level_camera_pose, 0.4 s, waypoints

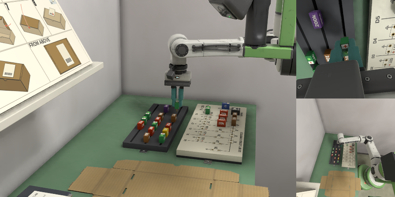R 111 480 1451, 0 100 0, 98 0 -19, 15. Base. Camera 530, 0 30 95, 100 0 0
R528620613500600500598500481015 B500500500

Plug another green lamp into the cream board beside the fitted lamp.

R533616611500600500590500544000
